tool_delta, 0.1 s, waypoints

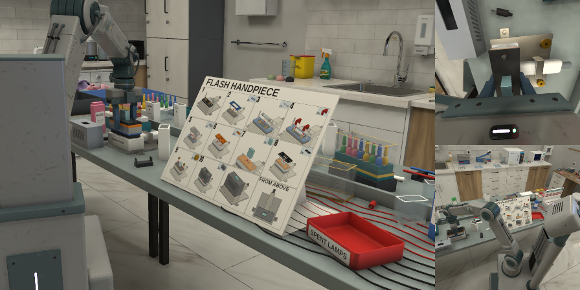R -295 305 1401, 0 100 -1, 76 1 65, 48. Base. Camera 384, 1 25 97, 100 -2 0

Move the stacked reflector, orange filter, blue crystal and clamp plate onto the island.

R499499452500500499489 B500500500
